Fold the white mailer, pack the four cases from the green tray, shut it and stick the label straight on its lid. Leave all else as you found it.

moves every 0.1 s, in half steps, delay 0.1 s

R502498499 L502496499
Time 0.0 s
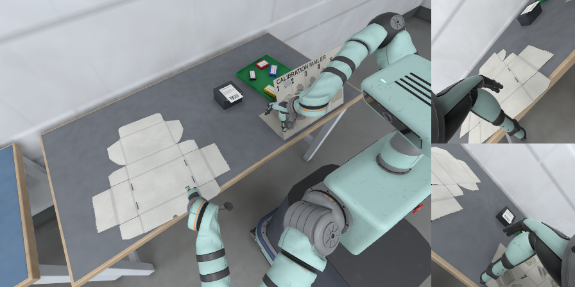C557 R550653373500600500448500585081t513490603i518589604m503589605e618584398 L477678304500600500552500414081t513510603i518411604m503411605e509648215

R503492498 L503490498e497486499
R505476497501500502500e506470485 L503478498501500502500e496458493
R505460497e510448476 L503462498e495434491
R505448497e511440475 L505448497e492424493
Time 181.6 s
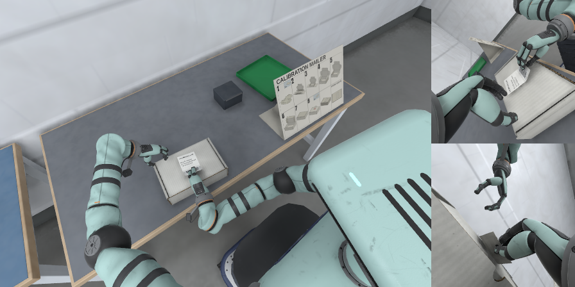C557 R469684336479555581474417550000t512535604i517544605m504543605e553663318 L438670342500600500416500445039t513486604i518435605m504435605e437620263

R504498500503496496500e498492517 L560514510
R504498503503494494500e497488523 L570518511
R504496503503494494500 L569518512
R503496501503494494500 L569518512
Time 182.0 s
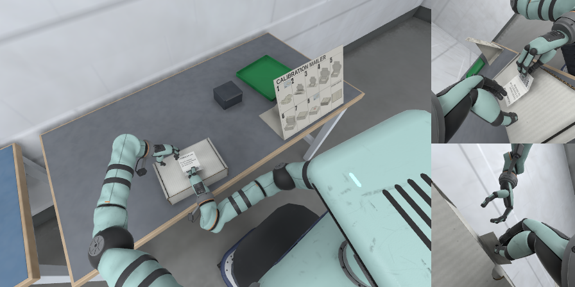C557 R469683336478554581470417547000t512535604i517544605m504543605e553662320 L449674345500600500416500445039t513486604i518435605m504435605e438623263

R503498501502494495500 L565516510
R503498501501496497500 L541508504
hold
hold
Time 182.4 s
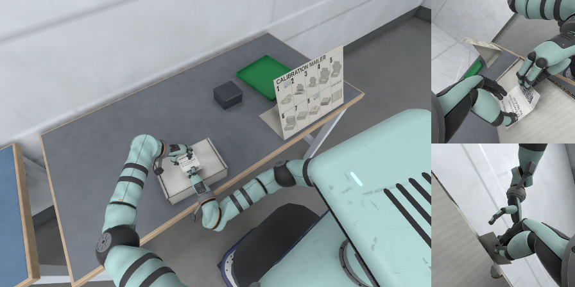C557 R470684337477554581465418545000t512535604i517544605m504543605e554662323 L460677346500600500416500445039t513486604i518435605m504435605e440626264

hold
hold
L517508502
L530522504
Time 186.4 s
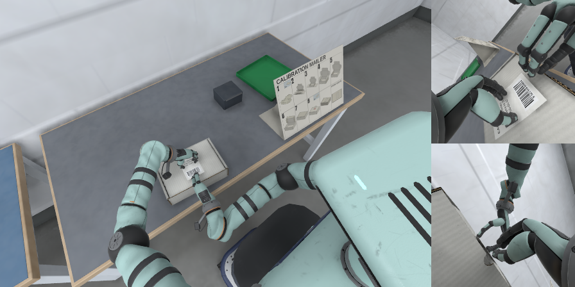C557 R474683328476554581466417545012t512527605i517551606m504552606e555663321 L464686347500600501416501445039t512486604i518434605m503435605e443631265

hold
Lt500498500
hold
Lm500497501
R501498502
hold
Lt500499500
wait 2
R535486517490490506500t501495500i500505500m500505500 L502494499m500497502
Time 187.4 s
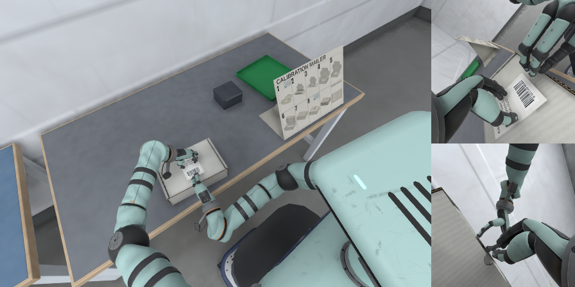C557 R474683328477554581466417545012t512527605i517551606m504552606e555663321 L464687347500600501416501445039t513486604i518435605m504435605e443631265

R571472533480480509500t501491500i500509500m500509500 L500482500
R588466542476476511500e599488603 L497480515t500501500
R590464546478478510500e597472599 L492486527t500501500m500502499
R588466554481482504500e596456593 L485494531
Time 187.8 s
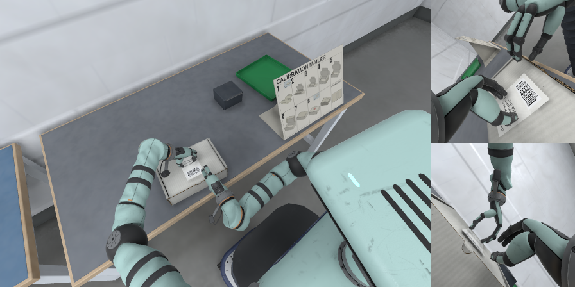C557 R485679334464562570464422550026t513520605i517559606m504559606e570663336 L463684349500600500416500445040t513486604i518435605m503432607e443630266

R583470562485484497500e595440589 L484498529
R578472569487486493500e594424582 L491510517m500501499
R575472573488488491500e594410574 L497520504
R575472573490488490500e595394564 L501514497
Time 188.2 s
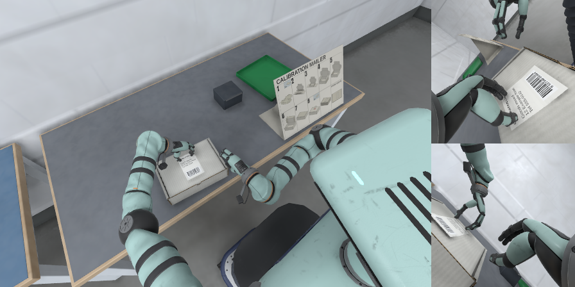C557 R503673346456570556456429555030t513518605i517560606m504561606e591651355 L460685355501600500416500445039t513486604i518435605m504434606e449629274

R570474564491488491500e588392547
R543484540493494495500e553430525
Re516476507 L500504496
L498492497
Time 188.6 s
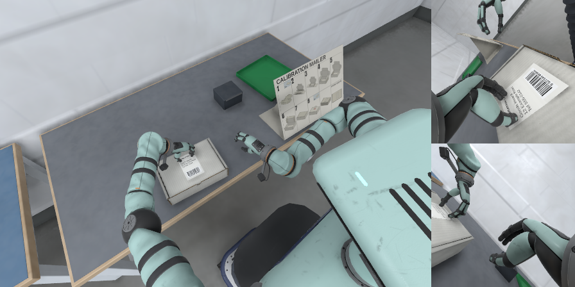C557 R517669359456576547448435556030t513518605i517560606m504561606e609630365 L460686355500600500416500445039t512487604i518435605m503435605e449629274

L501480493
L513480474
L526490451
L531498441e460506445
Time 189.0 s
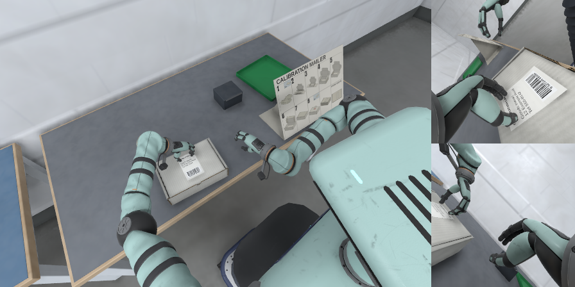C557 R517669359456577547448436556030t513518605i517560606m504561606e609630365 L461684352500600500416500445039t513487604i518435605m503435605e444629267

L531502444
L519514464
L507522487
L501516497
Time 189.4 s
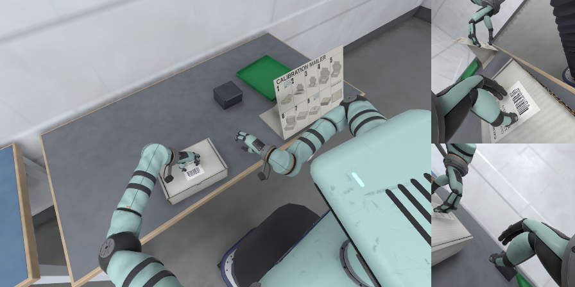C557 R517668359456577547448436556030t513518605i517560606m504561606e609630365 L466685343499600500416500445039t513487604i518435605m503435605e440630261

hold
hold
L499504498
L499492498
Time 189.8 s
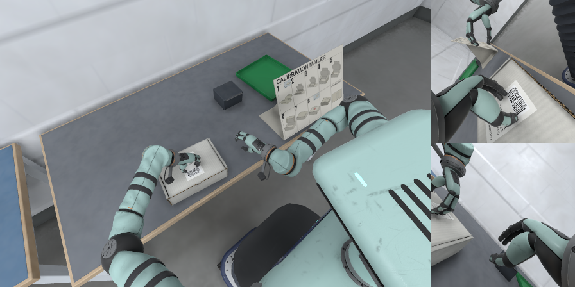C557 R517669359456577547448436556030t513518605i517560606m504561606e609630365 L466687343500600500416500445039t513487604i518435605m504435605e440631261

L502480495m500500501
L512480477
L521492461
L516510468
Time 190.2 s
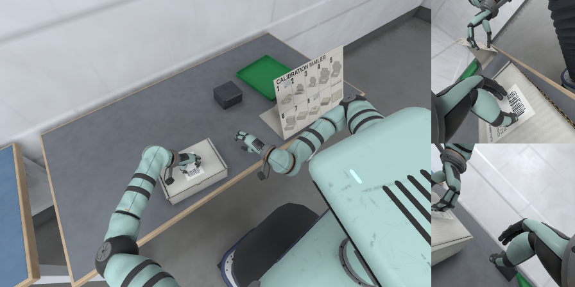C557 R517669359456577547448436556030t513518605i517560606m504561606e609630365 L468684340500600500416500445039t513487604i518435605m504435606e438630259

L507522487
L502516499
hold
Lm500499500
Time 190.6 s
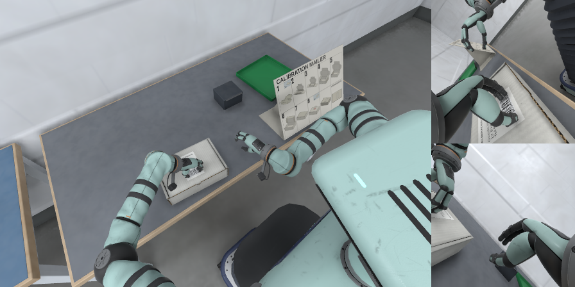C557 R517668359456577547448436556030t513518605i517560606m504561606e609630365 L469687337500600501416500445039t513487604i518435605m504436605e437632256

L499502498
L499486498
L498466497m499498501
L490450494m500499500
L477444488
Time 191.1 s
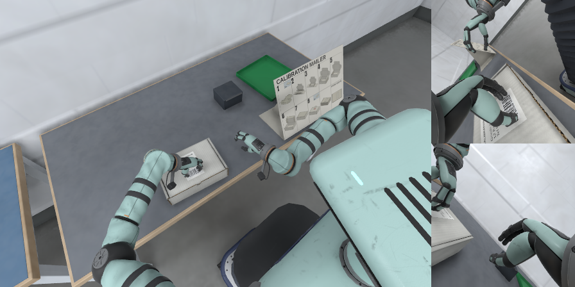C557 R517669359456577547448436556030t513518605i517560606m504561606e609630365 L469684337500600500416500445039t513487604i518435605m504435605e436630255

L455450477m500501500
L433460471
L422464468
L421464466
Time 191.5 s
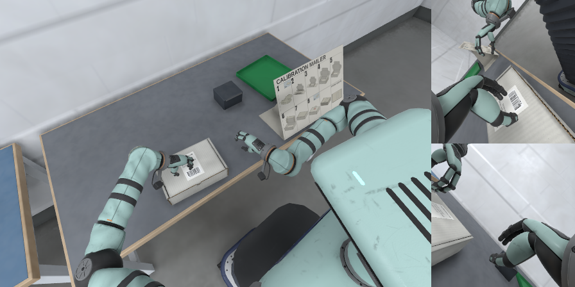C557 R517669359456577547448436556030t513518605i517560606m504561606e609630365 L459674333500600500416500445039t513487604i518435605m503435605e432624250

L424464467
L424464467e486470478
L422462468
L429464471
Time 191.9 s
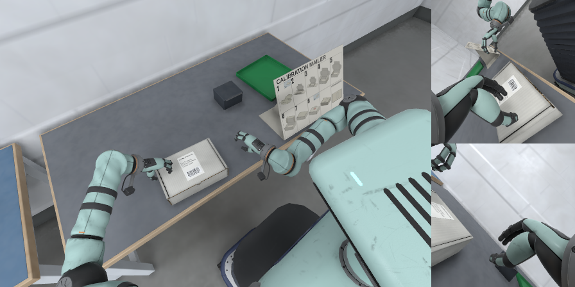C557 R517669359456577547448436556030t513518605i517560606m504561606e609630365 L442666326500600500416500445039t513487604i518435605m503435605e428619244

L457478481
hold
hold
hold
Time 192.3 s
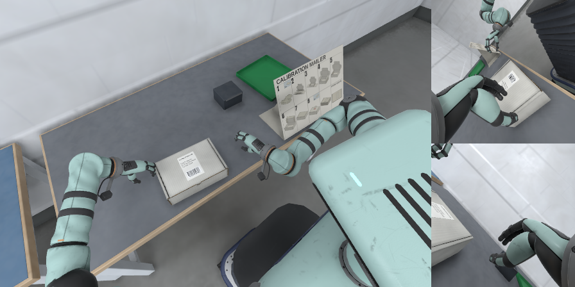C557 R517669359456577547448436556030t513518605i517560606m504561606e609630365 L431662322500600500416500445039t513487604i518435605m503435605e427616241

hold
L502496499
hold
hold
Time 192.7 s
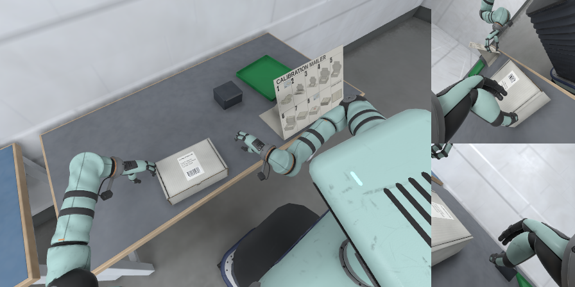C557 R517669359456577547448436556030t513518605i517560606m504561606e609630365 L432662322500600500416500445039t513487604i518435605m503435605e427615241

hold
hold
hold
hold
